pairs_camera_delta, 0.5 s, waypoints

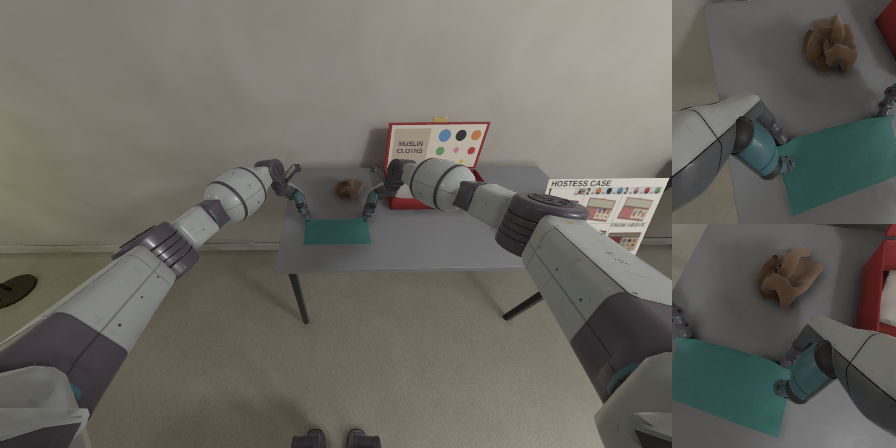R 127 -34 967, -42 88 21, 0 -23 97, 13, tips 21 34 153, 23 82 155, 9 54 92. L -124 -34 968, 45 87 20, 1 22 -98, 14, tips 21 -34 153, 23 -82 155, 9 -54 92. Base. Head 0 48. Camera 733, 0 -67 -74

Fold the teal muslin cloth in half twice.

R: position x=+7 y=-24 z=-3 rotation rx=+0.1 ry=+0.0 rz=+0.0 thumb thumb_x=+0 thumb_y=+0 thumb_z=+0 index index_x=+0 index_y=+0 index_z=+0 middle middle_x=+0 middle_y=+0 middle_z=+0 | L: position x=-7 y=-23 z=-4 rotation rx=+0.0 ry=+0.0 rz=+0.0 grip=-1 thumb thumb_x=+0 thumb_y=+1 thumb_z=+0 index index_x=+0 index_y=+0 index_z=+0 middle middle_x=+0 middle_y=+1 middle_z=+0 | base forward=+0 left=+0 turn_left=+0.0 | head pan=+0.1 tilt=+0.0
